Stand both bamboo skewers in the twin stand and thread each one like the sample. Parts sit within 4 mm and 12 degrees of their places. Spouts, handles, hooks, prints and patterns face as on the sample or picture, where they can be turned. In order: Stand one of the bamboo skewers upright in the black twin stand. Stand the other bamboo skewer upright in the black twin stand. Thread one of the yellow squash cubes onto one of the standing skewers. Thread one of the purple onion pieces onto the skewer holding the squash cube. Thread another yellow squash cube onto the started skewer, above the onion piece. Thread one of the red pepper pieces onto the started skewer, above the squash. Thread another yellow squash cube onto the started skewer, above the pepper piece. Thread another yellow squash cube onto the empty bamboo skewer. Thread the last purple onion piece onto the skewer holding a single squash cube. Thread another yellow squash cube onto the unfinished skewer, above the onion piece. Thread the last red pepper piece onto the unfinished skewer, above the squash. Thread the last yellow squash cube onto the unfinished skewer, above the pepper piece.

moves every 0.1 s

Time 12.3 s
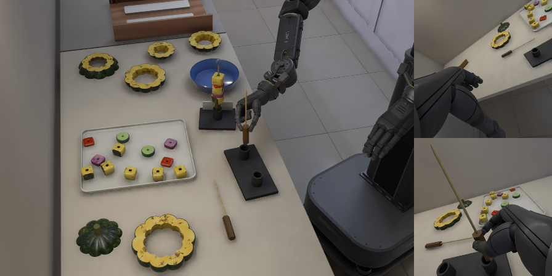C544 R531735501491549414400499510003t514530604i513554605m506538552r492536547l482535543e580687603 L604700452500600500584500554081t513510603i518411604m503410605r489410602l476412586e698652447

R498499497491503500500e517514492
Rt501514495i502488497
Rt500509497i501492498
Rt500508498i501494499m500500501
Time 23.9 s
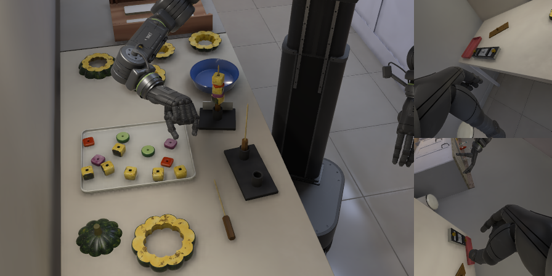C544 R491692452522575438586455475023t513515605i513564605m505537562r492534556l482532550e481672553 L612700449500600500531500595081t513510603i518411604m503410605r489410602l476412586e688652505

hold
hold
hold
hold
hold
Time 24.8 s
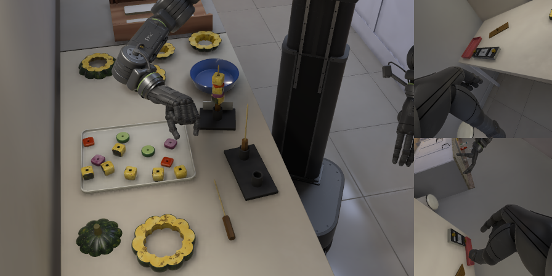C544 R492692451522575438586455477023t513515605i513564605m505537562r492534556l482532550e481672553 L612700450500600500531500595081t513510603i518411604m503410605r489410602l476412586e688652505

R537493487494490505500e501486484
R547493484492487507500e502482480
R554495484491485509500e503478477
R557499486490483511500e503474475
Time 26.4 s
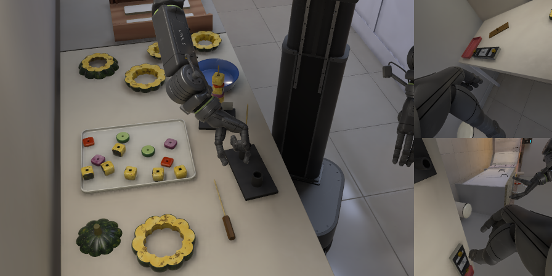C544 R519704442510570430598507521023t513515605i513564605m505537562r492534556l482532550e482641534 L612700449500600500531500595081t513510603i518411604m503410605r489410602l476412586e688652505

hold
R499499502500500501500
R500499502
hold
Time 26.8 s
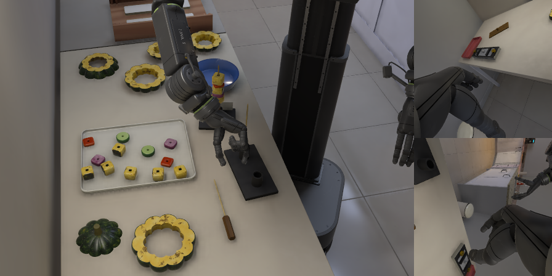C544 R518704442509571430597509521023t513515605i513564605m505537562r492534556l482532550e482640534 L612700449500600500531500595081t513510603i518411604m503410605r489410602l476412586e688652505

hold
R500502501 L500502501
R500507501e502510499 L500507501e499508499
R500514501e502517499 L500514501e499515499
R500521501e501524499 L500521501e499523499
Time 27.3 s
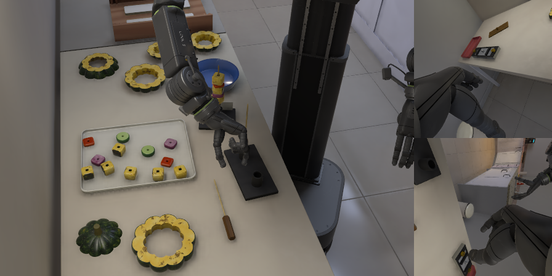C544 R518706442509571430597509521023t513515605i513564605m505537562r492534556l482532550e482642534 L612702449500600500532500595081t513510603i518411604m503410605r489410602l476412586e688654505

R500528501e502530499 L500528501e499529499
R500534501e503535498 L500534502e498533500
R500533502e503534498 L500533502e498532500
R500529502e502530499 L500529501e498529499
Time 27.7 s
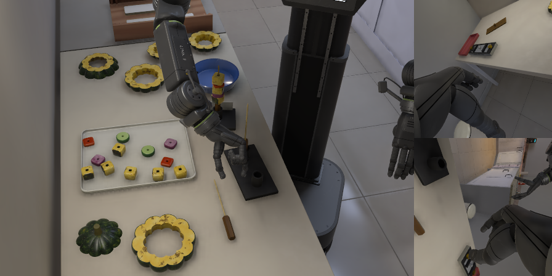C544 R518717442509571430597509521023t513515605i513564605m505537562r492534556l482532550e483652533 L612712450500600500532500595081t513510603i518411604m503410605r489410602l476412586e688663505

R500527502e502528499 L500526501e498527499
R500525502e502527499 L500525501e498526498
R499526501e502528499 L499526501e499527499
R500525501e501527499 L499525501e499527499
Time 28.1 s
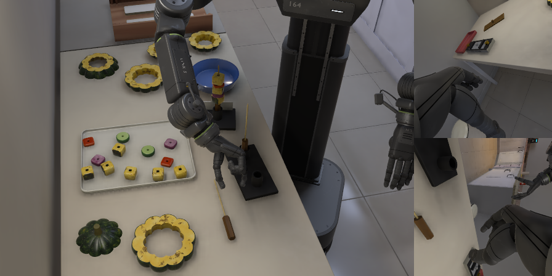C544 R518725442509571430597509521023t513515605i513564605m505537562r492534556l482532550e483661533 L612721449500600500531500595081t513510603i518411604m503410605r489410602l476412586e688672505

R500525501e501528499 L500525501e499528499
R500526502e501529499 L500527501e499529499
R500528502e502530499 L500528501e499529499
R500527502e502529499 L500527502e499528499
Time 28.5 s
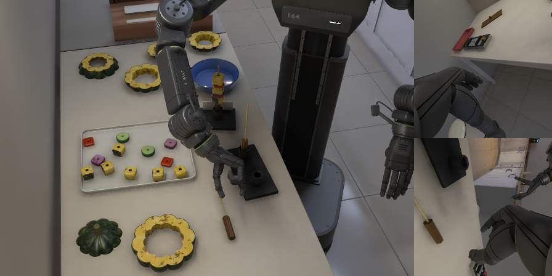C544 R518734442509571430597509521023t513515605i513564605m505537562r492534556l482532550e483670534 L612730449500600500531500595081t513510603i518411604m503410605r489410602l476412586e688681505

R500526501e502528498 L500526502e499528499
R500526501e502528499 L500526501e499529499
R500525501e501527499 L500525501e499528499
R500520501e500524499 L500520501e499526498
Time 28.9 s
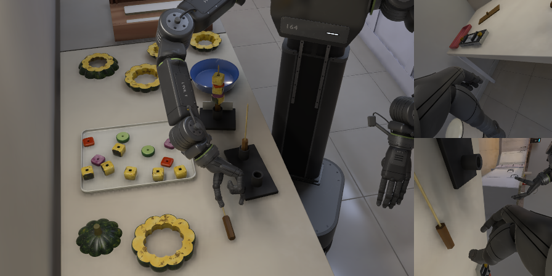C544 R518743442509571430597509521023t513515605i513564605m505537562r492534556l482532550e483678533 L612739449500600500531500595081t513510603i518411604m503410605r489410602l476412586e688689505

R500513501 L500513501e499518498
hold
hold
R500500502
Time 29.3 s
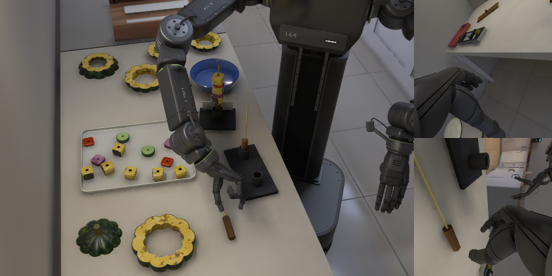C544 R518746442509571430597509521023t513515605i513564605m505537562r492534556l482532550e482682534 L612742449500600500531500595081t513510603i518411604m503410605r489410602l476412586e688694505

hold
hold
R497510502
R495520503
R494530504
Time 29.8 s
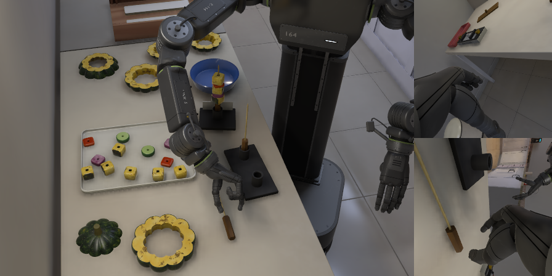C544 R518748442509571430597509521023t513515605i513564605m505537562r492534556l482532550e483684534 L613742449500600500531500595081t513510603i518411604m503410605r489410602l476412586e688694505

R494535504
R496533504
R498526503
R499516502
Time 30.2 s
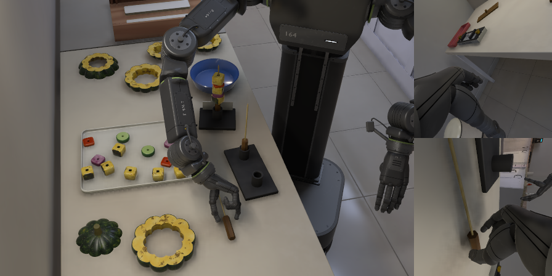C544 R516759443509571430597509521023t513515605i513564605m505537562r492534556l482532550e485691533 L612742449500600500531500595081t513510603i518411604m503410605r489410602l476412586e688694505

hold
hold
hold
R500502501500500500500
Ri501500500
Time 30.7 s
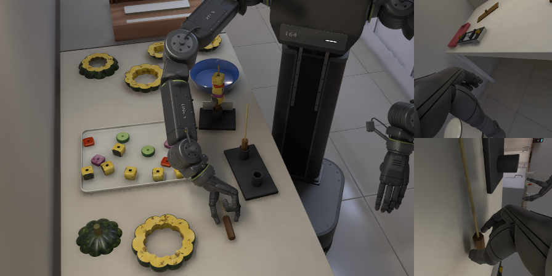C544 R516761443509570430597508521023t513515605i512564605m505537562r492534556l482532550e486693533 L613742450500600500531500595081t513510603i518411604m503410605r489410602l476412586e688694505

hold
Rt500505500i501495500
R500502501
R500503501t500505500
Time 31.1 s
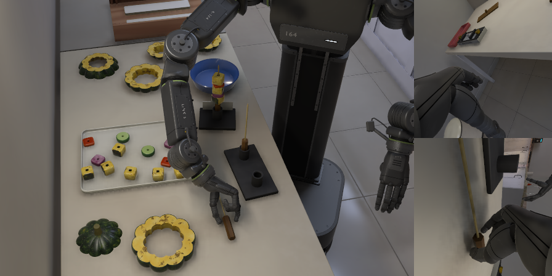C544 R516761444509570430597508521019t513518605i512563605m505537562r492534556l482532550e486693533 L613742450500600500531500595081t513510603i518411604m503410605r489410602l476412586e688694505

Rt500505500i501494500
Rt500504500
Rt500504500i501494500
Rt500504500i501493500
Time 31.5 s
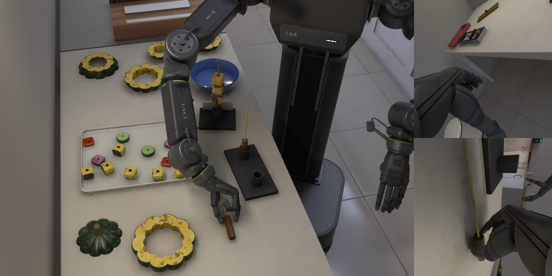C544 R516761444510570429597508521013t513524605i512561606m505537562r492534556l482532550e486693533 L613742450500600500531500595081t513510603i518411604m503410605r489410602l476412586e688694505

Rt500504500i501493500
Rt500504500i501492500
R498503500t500504500i502490499
R498502500t500504500i502489499
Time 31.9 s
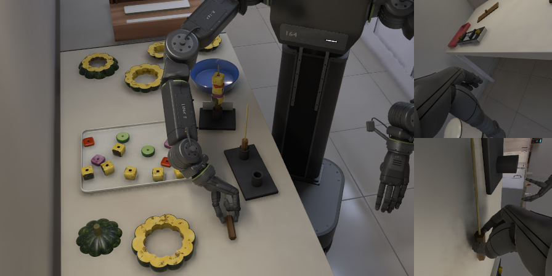C544 R516761444510570429597508521007t513528605i512560607m505537562r492534556l482532550e486693533 L613742450500600500531500595081t513510603i518411604m503410605r489410602l476412586e688694505

Rt500504500i502488499
R498498500t500505500
R498491501t500505498i502490497
R498482501t501511495i503486495m500500498r500500498l500500498 L499499501
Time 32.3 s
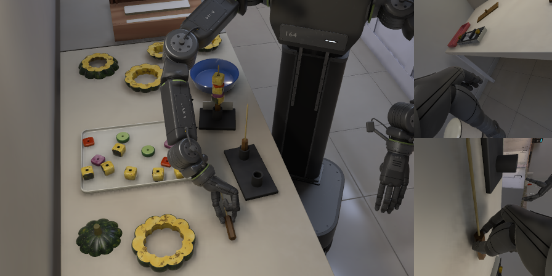C544 R516760443509570430597508521005t513528605i513554606m505537562r492534556l482532550e485692533 L612742449500600500532500595081t513510603i518411604m503410605r489410602l476412586e688694505

R500471501t501515494i502486495m500500497
R500468502t501511496i501492498r500500497l501500498
R501472502t500509497i500494498m500500497l501500498
R500480502t501509497r500500498
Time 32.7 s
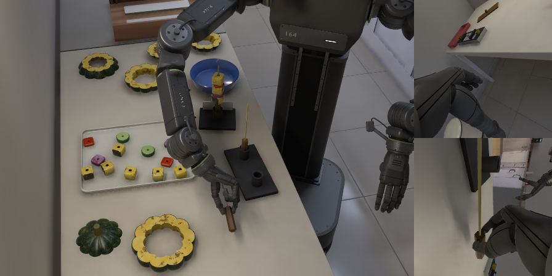C544 R516752444509570430597509521004t513529604i513554606m505537559r492534553l483532547e482686534 L612742450500600500531500595081t513510603i518411604m503410605r489410602l476412586e688694505

Rm500500497r500500498l500500498
Rt501508498r500500498
hold
hold
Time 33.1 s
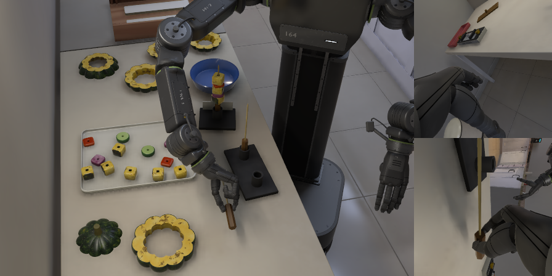C544 R516749444509571430597509521004t514529604i512555605m505537556r492534551l483532546e481684535 L612742449500600500531500595081t513510603i518411604m503410605r489410602l476412586e688694505

R501498499500503498500m500500499r499501499l500501499
R501497496500507496500
R503496493500512493500
R504494491500516490500
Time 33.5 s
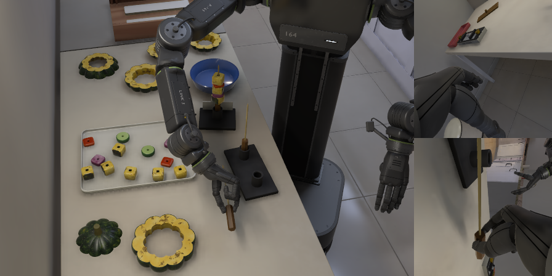C544 R516748442506570429599504513004t514529605i512555605m505537555r491534550l482533545e481685535 L612742449500600500531500595081t513510603i518411604m503410605r489410602l476412586e688694505

R504493490499518488500t500508497r500501499l500501500
R504492490499520487500
R503491490499520486500
R503489490500520485500
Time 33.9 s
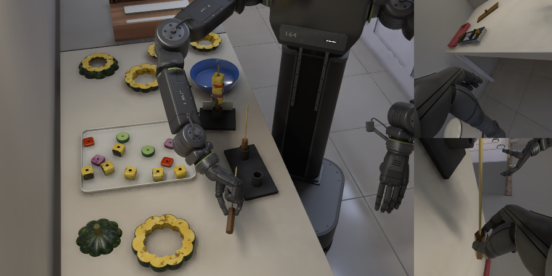C544 R517746438501569428599489491004t514529604i512555605m505537555r491535549l482534545e480686536 L612742449500600500531500595081t513510603i518411604m503410605r489410602l476412586e688694505

R502488491500519484500
R501488492500519484500
R499488493500519483500
R498488493500519483500
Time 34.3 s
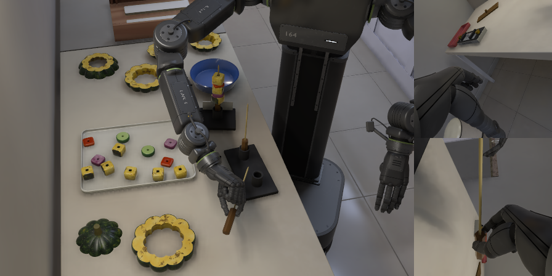C544 R518742435498570428591472471004t514529604i512555605m505537555r491535549l482534545e479689538 L612742449500600500531500595081t513510603i518411604m503410605r489410602l476412586e688694505

R497488494500519483500
R497488495500518483500
R495489497501518483500
R494489498502517483500
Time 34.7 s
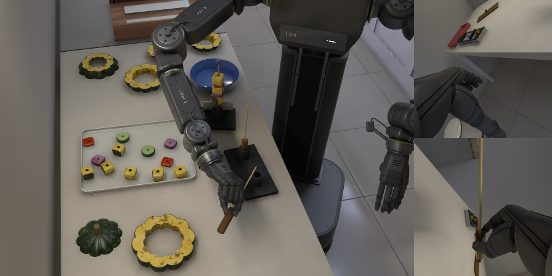C544 R516739433497571430577456453004t514529604i512555605m505537555r491535549l482534545e478692541 L612742449500600500531500595081t513510603i518411604m503410605r489410602l476412586e688694505

R493490499503517482500
R493491500503517482500
R492493501504517482500
R492494502504517483500
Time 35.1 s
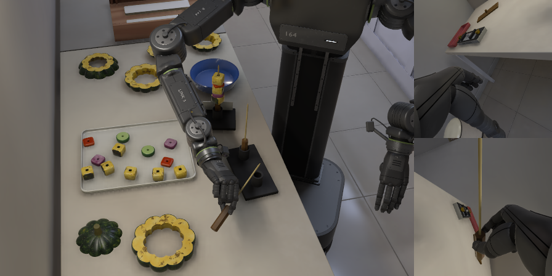C544 R514736433499574433556445438004t514529604i512555605m505537555r491535549l482534545e477695543 L612742449500600500531500595081t513510603i518411604m503410605r489410602l476412586e688694505

R492496504505517483500
R492497506507516483500
R493499508508515482500
R493500509509515482500
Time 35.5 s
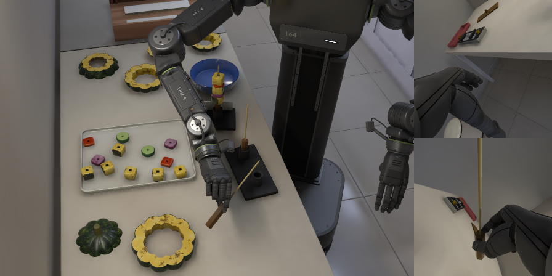C544 R512736435502579439533442426004t514529604i512555605m505537555r491535549l482534545e476697546 L612742449500600500531500595081t513510603i518411604m503410605r489410602l476412586e688694505

R494502511510514482500
R496504513512513483500
R499506516514511483500
R501507518515510483500
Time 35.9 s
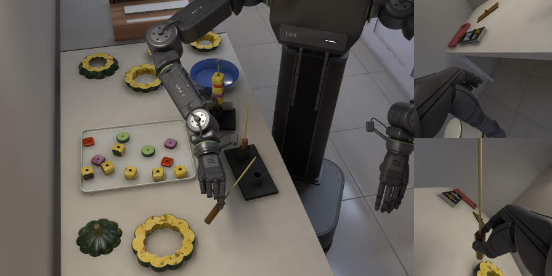C544 R511737439510585449510448415004t514529604i512555605m505537555r491535549l482534545e474696548 L612742449500600500531500595081t513510603i518411604m503410605r489410602l476412586e688694505

R504507521516508483500
R508508523517506483500
R512507525517503483500t499509497i501492498
R515505527517500482500t499510497i501490498m500500499r500501499l500500499
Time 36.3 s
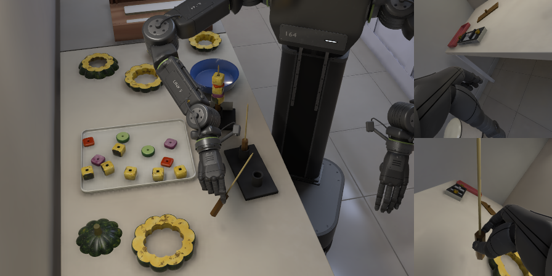C544 R514740446525590464496464407004t513529604i512555605m505537555r491535549l482534545e472691549 L612742449500600500531500595081t513510603i518411604m503410605r489410602l476412586e688694505

R519503529517498482500t500512496i502489497m500501498r500501498
R521500530517496482500t501513496i502487497
R525498532517493483500t501515495i502485496l500501499
R527495533516491483500t501516494i502484495e497465497
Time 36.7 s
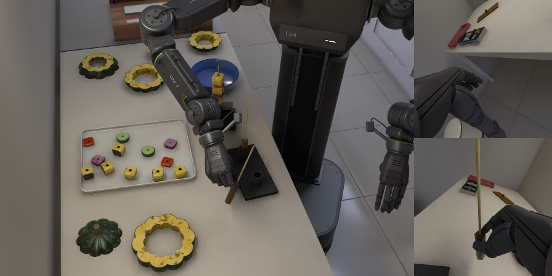C544 R520741455541589480494481402004t513530604i512555606m505538553r491536547l481535543e470684550 L612742450500600500531500595081t513510603i518411604m503410605r489410602l476412586e688694505

R527491534514489482500e497471499
R528487533512488482500
R527483532510487482500
R527480531508486483500
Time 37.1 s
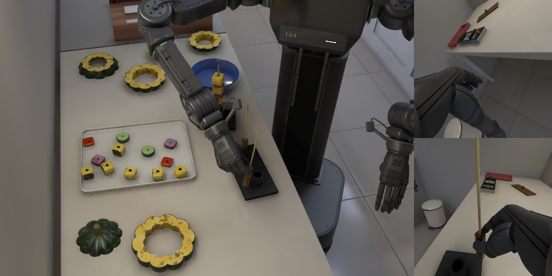C544 R531737467561579501506497400003t513530604i512554606m505538553r491536547l481535543e468678551 L612742449500600500531500595081t513510603i518411604m503410605r489410602l476412586e688694505

R522482526506487486500
R516485521504490489500
R510490512502494493500
R505494507t501513495i502487496
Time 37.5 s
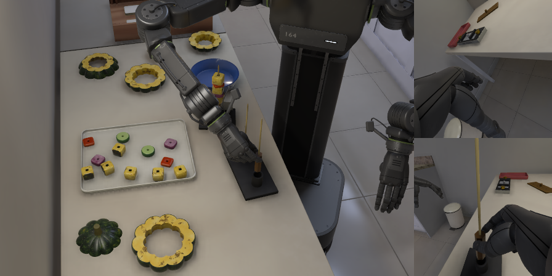C544 R536732473569571511516500401003t513530604i512554606m505538553r491536547l481535543e467683555 L612742450500600500531500595081t513510603i518411604m503410605r489410602l476412586e688694505

Rt501509497i502491498
Rt501507497i501493498
Rm500500501r500500501l501499501
hold
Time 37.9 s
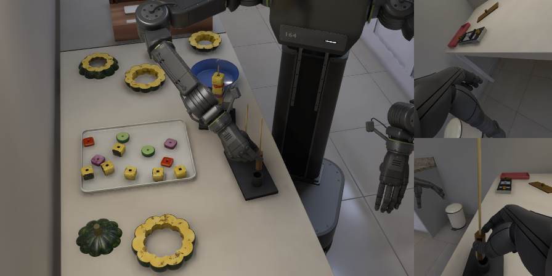C544 R537732474570571511516500401004t514530604i512555606m505538553r492536548l482535543e466684555 L612742449500600500531500595081t513510603i518411604m503410605r489410602l476412586e688694505

R500501501498500500500t500508498
R501504502495500502500
R501505503493500503500
R501506504493500503500
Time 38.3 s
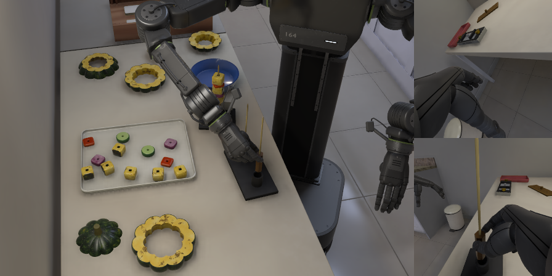C544 R537733474569572509516497401004t514530604i512555606m505538554r492536548l482534544e466684556 L612742449500600500531500595081t513510603i518411604m503410605r489410602l476412586e688694505

R501506503494500502500
R501507502
R501507502
R500508501
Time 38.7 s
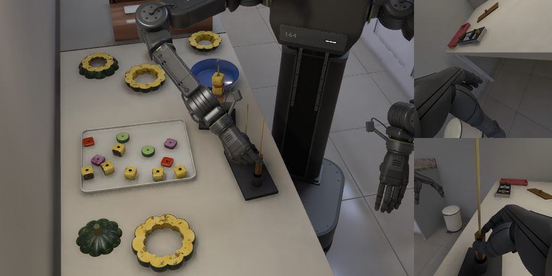C544 R537736474567574505516492402004t514530604i512555606m505538554r492536548l482534544e466685556 L612742449500600500531500595081t513510603i518411604m503410605r489410602l476412586e688694505

R500510501
R500514501
R500517501
R500520501
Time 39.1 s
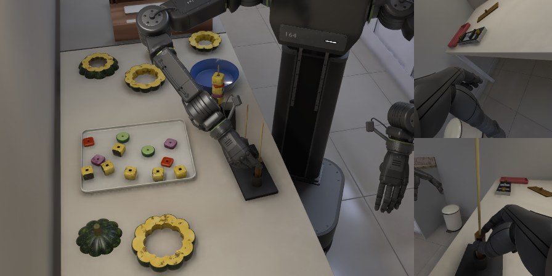C544 R537740474567574505516492402004t514530604i512555606m505538554r492536548l482534544e467688556 L612742450500600500531500595081t513510603i518411604m503410605r489410602l476412586e688694505

R500520501e505510496
R500517501e504508497
R500512501e503505498
Re502504499
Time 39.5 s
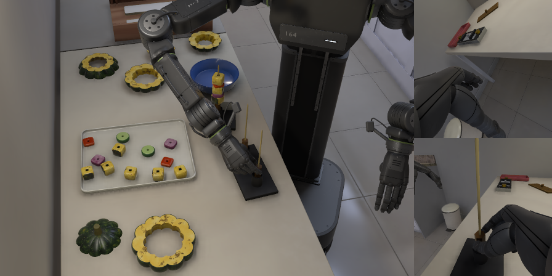C544 R537746474567574505516492402004t514530604i512555606m505538554r492536548l482534544e468691556 L612742449500600500531500595081t513510603i518411604m503410605r489410602l476412586e688694505

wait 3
Rt500506498i501494499
R499499501t500502500i500498500
R499498501t500499500i500501500
R499498501t500499500i500501500
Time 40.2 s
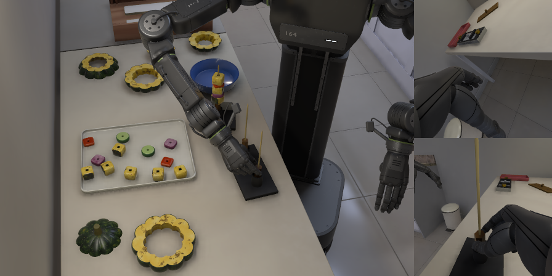C544 R537746474567574505516492402005t514529605i512556606m505538554r492536548l482534544e468691556 L612742450500600500531500595081t513510603i518411604m503410605r489410602l476412586e688694505

R499498501t500498500i500502500
R498497501t500498500i500502500
R492493501t500493500i500505500m500500501r500499501l500500501
R483490501500500501500t499487500i500509499m500498503r500498503
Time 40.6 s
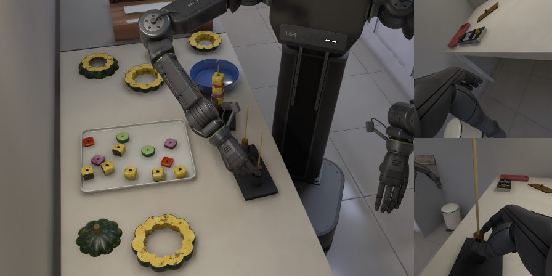C544 R536745474567574505516492402010t514526605i512559606m505538554r492536549l482534544e468691556 L612742449500600500531500595081t513510603i518411604m503410605r489410602l476412586e688694505

R466490501500501503500t499485500i500510499m500500505r500499502l501498503
R450493502500502506500i500506500m500500505r500498503l501498503
R439500504501503508500m500500505r500498503
R433505506501504511500
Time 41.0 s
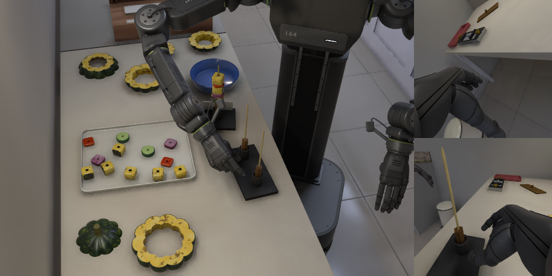C544 R522743474564577504515493401028t513512605i512568606m505537560r492533552l483532547e465690562 L612742449500600500532500595081t513510603i518411604m503410605r489410602l476412586e688694505

R431507506501505512500r500500502l500500502e491491520
R430506507501506513500m500500501
R430503507501506514500
R430501509502505514500r500501501l500500501
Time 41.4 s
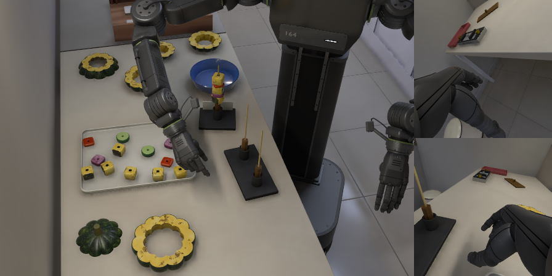C544 R499745476553585502510496401029t513511605i512568606m505537562r492533554l482532549e462687568 L612742450500600500531500595081t513510603i518411604m503410605r489410602l476412586e688694505

R430499509501505514500
R430499509501505514500
R432499509501505513500e497492507
R437500508501505513500
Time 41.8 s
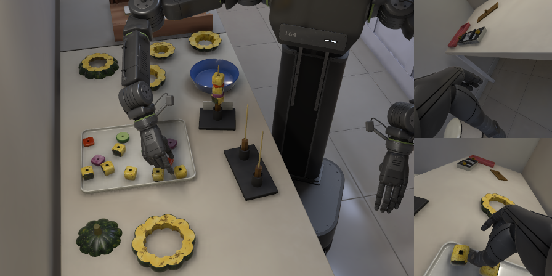C544 R476746479540592500505498400029t513511605i512568606m505537562r492534555l482532550e461685573 L612742450500600500531500595081t513510603i518411604m503410605r489410602l476412586e688694505

R448500507501504511500
R461499505501504508500
R476499504501502505500
hold
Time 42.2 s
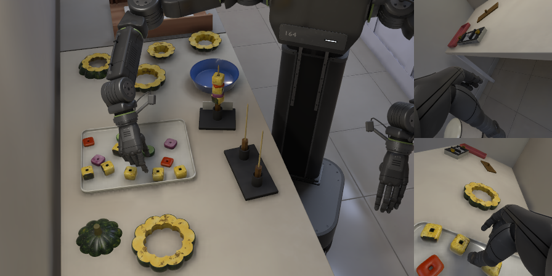C544 R461746481531595500501500400029t513511605i512568606m505537562r492534555l482532550e460684574 L612742450500600500531500595081t513510603i518411604m503410605r489410602l476412586e688694505

hold
hold
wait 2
Rt500498500i501503500m500500503
Rt500491501i503510501m499504519
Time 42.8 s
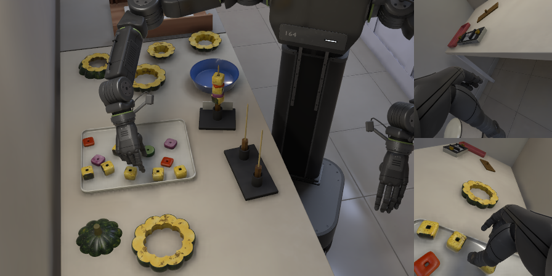C544 R460746481529596500501500400029t513510605i513569606m505537563r492534555l482532550e460683574 L612742450500600500531500595081t513510603i518411604m503410605r489410602l476412586e688694505

Rt500484500i504514500m499523537
Rt500482499i505517498m499544537
Rt500487498i505512498m500544523
Rm502532506
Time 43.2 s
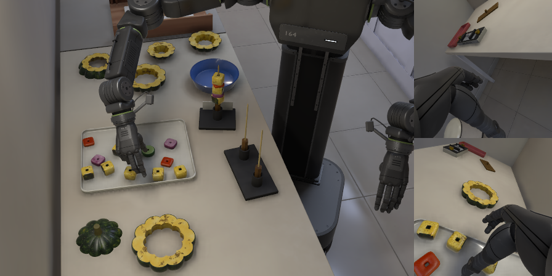C544 R460746481529596500501500400077t512492604i518588605m504574605r492534555l482532550e460683574 L612742450500600500531500595081t513510603i518411604m503410605r489410602l476412586e688694505

Rm501515500
hold
Rt500502501i500497501m500497500
R501500501t500508502i500491501m500490500
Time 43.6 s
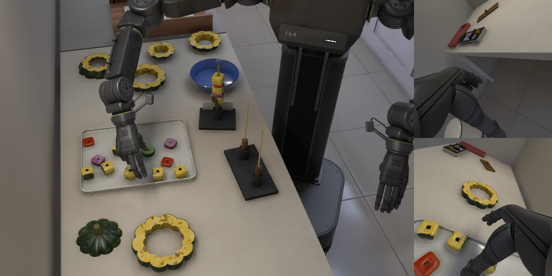C544 R460746481529596500501500400080t512490603i520587605m505588605r492534555l482532550e460683574 L612742450500600500531500595081t513510603i518411604m503410605r489410602l476412586e688694505

Rt500511501i500489500m500488500
R501501501t500511501m500488500
R500501500i500496498m500488500
R500501500t500505499i500494499m500495500
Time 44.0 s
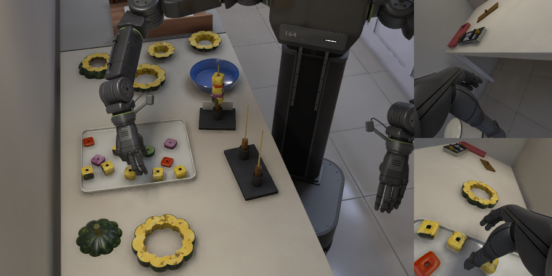C544 R460746481529596500501500400061t512501606i520575606m505575605r492534555l482532550e460684574 L612742450500600500531500595081t513510603i518411604m503410605r489410602l476412586e688694505

R500501501t500504498i500495500m500496500
R500501501t500507499i500495500m500498500
R500501501t500501500i500498500m500496500
R501501501t500506500i500494500m500495499r500500499l500501499
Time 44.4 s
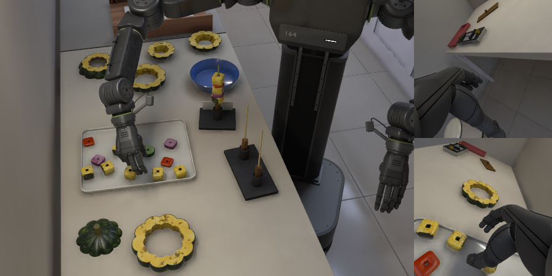C544 R460747481529596500501500400048t512508604i519569605m505568605r492534555l482532550e460684573 L612742450500600500531500595081t513510603i518411604m503410605r489410602l476412586e688694505

R502501501t500501500i501500500m500499500r500500501l500501500
R508503501500502500500t500507500i500498500m500499500r499500500
R515505502500504500500t500501500i500501500m500502500r500500501l500500501
R522513502500505500500m500502500
